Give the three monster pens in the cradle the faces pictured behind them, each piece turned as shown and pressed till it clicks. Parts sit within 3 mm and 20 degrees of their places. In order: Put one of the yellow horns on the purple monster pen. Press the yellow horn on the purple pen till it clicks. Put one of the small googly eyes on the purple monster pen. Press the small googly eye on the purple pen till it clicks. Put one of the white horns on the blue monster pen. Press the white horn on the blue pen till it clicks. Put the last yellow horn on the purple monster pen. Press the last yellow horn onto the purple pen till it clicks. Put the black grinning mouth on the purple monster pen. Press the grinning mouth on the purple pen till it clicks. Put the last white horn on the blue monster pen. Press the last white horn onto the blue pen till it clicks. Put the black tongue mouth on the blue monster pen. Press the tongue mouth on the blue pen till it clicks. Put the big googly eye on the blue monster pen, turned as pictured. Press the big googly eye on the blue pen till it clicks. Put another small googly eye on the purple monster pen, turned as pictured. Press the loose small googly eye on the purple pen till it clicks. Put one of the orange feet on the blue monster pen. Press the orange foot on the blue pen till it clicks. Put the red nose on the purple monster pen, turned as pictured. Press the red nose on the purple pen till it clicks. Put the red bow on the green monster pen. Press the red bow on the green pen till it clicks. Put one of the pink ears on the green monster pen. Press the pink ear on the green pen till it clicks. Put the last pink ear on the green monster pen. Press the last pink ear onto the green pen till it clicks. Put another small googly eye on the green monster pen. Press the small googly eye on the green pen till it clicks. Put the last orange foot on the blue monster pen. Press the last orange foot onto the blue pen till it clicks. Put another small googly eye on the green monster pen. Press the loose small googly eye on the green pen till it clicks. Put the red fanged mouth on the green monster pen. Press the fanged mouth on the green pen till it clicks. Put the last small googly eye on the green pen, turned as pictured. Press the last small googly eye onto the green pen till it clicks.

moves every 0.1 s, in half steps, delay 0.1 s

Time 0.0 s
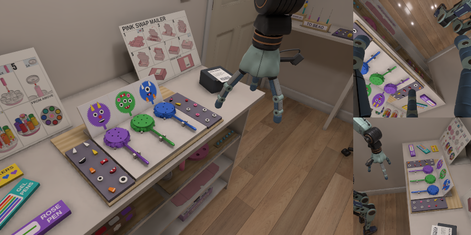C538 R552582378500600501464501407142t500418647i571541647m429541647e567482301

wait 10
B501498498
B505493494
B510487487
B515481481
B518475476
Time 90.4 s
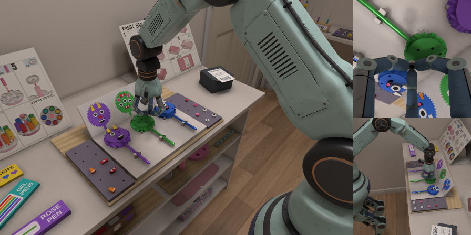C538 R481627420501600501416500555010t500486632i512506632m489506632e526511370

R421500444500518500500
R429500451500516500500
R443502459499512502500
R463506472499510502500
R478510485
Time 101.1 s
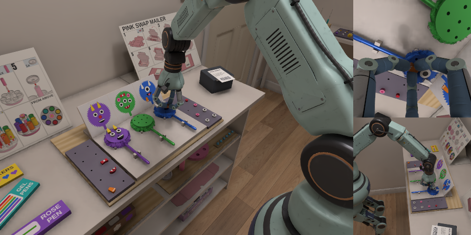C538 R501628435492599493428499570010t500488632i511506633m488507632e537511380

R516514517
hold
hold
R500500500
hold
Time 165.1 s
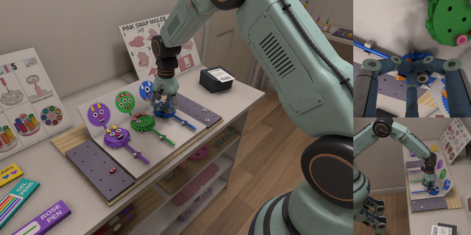C538 R497632435500600500430500571000t500492633i507504633m493504633e532514378

R502510501t500504497i496497497m505497496
R500514500t500510492i487492489m514492489
R500516500t500517487i479488480m522487480
R500516500t500520483i475485473m526485473
Ri476486475m524486475
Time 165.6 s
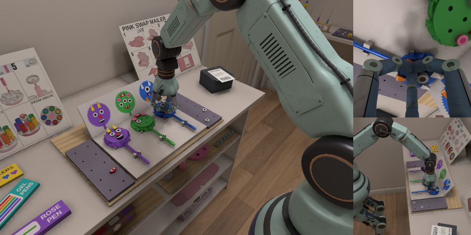C538 R497633435500600500430499571000t500494632i506503632m495503632e532514379

hold
hold
R503518499
R503522499
R503526499
R500528500
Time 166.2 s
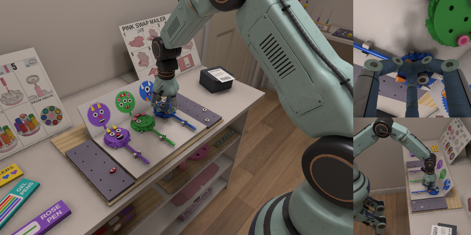C538 R497633435499600501430499571000t500494631i506503632m495503631e532515379

Rt500518485
hold
hold
R504502499t500516487i479488479m521488479
R511478504t500504495i492495491m508495491
R543470516t500489500i508505499m492505499
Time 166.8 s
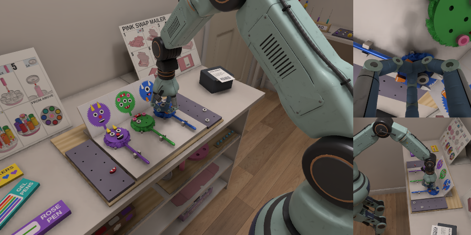C538 R497633435500600500430500571000t500494631i506503632m495503632e532514379

R578476526t500483502i514508501m486508501
R597488532500498500500i513508502
R600498535t500492501
R600504535500498500500
R599510533
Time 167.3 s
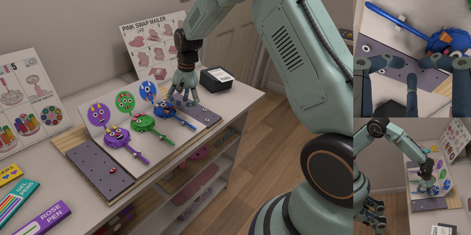C538 R517628441500600500429500570026t500478633i518510632m482510632e542510381

R583524528m499501500
R561536521501498498500
R534540511
R513534504
R502520501500500500500
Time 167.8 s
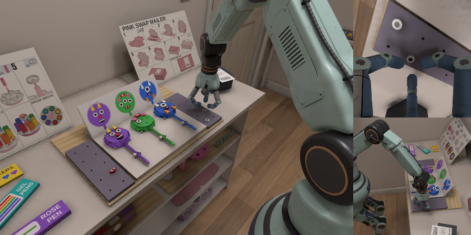C538 R536635448500600500428500569029t500477632i520511633m480511632e550513387

hold
hold
R500512500t500505500i496498500m504498500
R500524500
R500524500i496498500m504498500
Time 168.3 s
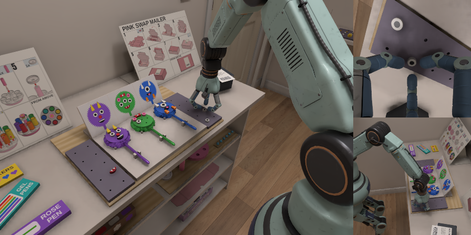C538 R536639448500600500428500569028t500478632i519511633m481511632e550515389

R500516500t500503500i495497500m504497500
Rt500503500m504497500
Rt500503500i495497500m504497500
Rt500504500i495497500m504498500
Rt500499500i499500499m501500499
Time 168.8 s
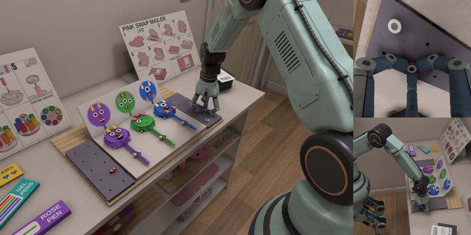C538 R536642448500600500428500569014t500485633i512507633m487507633e549517390

Rt500501498i497498497m503498497
Rt500503497i494497495m506497495
Rt500505497i493496495m507496495
hold
R500498500
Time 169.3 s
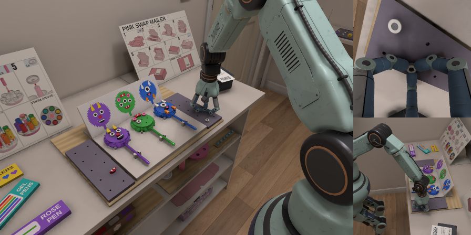C538 R536642448500600500428500569011t500485632i511506632m488506631e549517390

R500486500m506497497
R498470499
R492448498
R481436492
R450444478
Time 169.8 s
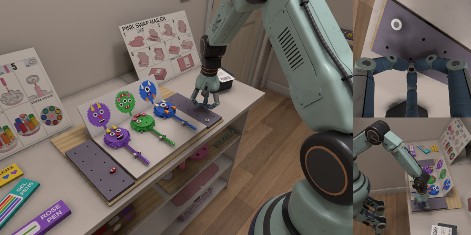C538 R534632447500600500428500569011t500485632i511506632m488506632e550511385

R418464466
R400484458
R396496457
R394500457
R395502455
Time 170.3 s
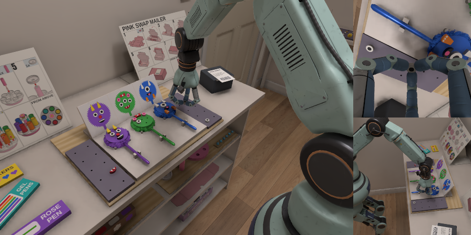C538 R512627438500600500428500569011t500485632i511506632m488506632e541508379

R397502455
R400500458
R409502463
R426504469
R450512478
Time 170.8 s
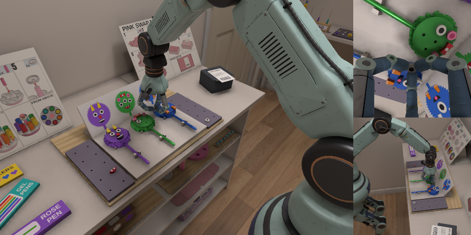C538 R484628426500600500428500569011t500485632i511506632m488506632e527513373

R472516489
R489512496500500500500
hold
hold
hold
R501508498
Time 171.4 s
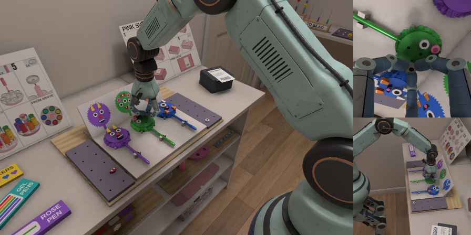C538 R480630425500600500428500569011t500485632i511506632m488506632e525515373

R499516497
R498518499
R499512502
R501510503
R502508501i495497497m506496496
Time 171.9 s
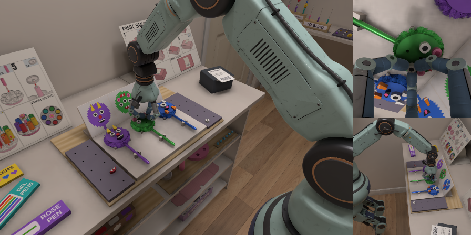C538 R480633425500600500428500569011t500485632i511506632m488506632e524516374

R500506500
hold
hold
Rt500503498i496498498m504497497
Rt500501499i499499499m502499499
Rt500499500i501500500m499501500
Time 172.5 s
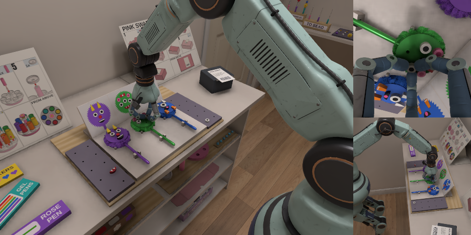C538 R480634425500600500428500569012t500485632i511506632m488506632e524517374

Rt500497500i503501500m498501500
Rm498501500
Ri502501500
Rt500501500
R500492500t500501500
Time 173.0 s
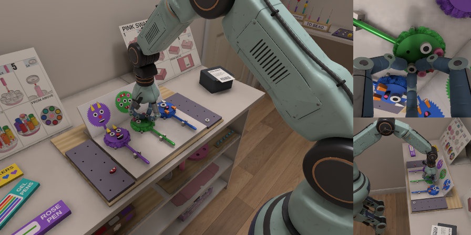C538 R480634425500600500428500569017t500482632i513507631m485508632e524517374

R500484500i502501501
hold
R500496500t500499500m499501500
Ri501501500
Rt500499501
Rt500504501i496498500m504498500
hold
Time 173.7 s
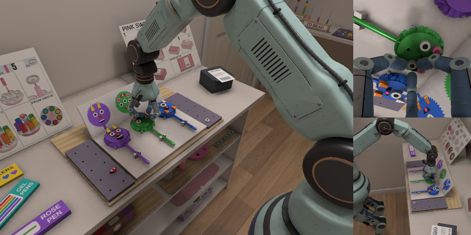C538 R480632425500600500428500569019t500482632i515508632m485509632e524516373

Rt500505500
Rt500505500i496498500m504498500
Rt500504500i496498500m504498500
Rt500504500i496498500m504498500
Rt500505500i496498500m504498500
